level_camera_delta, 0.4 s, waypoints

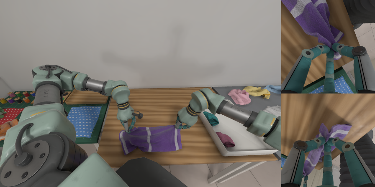R 213 522 343, -17 98 11, 3 11 -99, 1, tips 0 -16 147, 6 1 147, -4 0 148. L -65 522 330, 12 97 -20, 3 -20 -98, 4, tips 0 20 146, 4 -1 145, -5 3 147. Base. Head 37 39. Camera 1443, 0 63 77, 100 0 0

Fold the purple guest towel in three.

R499528531508500499514t500518491i476489483m526487480 L499527532512499499511t500486493i481510486m526509482 B500500500 E500500
